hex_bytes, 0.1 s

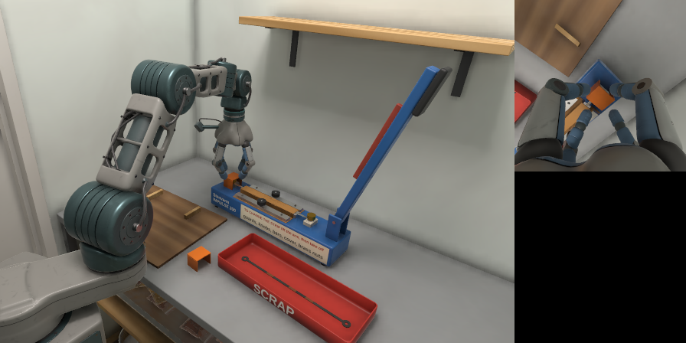R -44 466 951, 1 100 1, 65 -1 76, 53, tips 0 -36 158, 36 0 157, 0 36 158, -35 0 157. Base. Camera 587, 3 44 90, 100 -6 0

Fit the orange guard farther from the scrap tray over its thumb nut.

800800800800800800ABC800800800800800800800800800800800800800800800
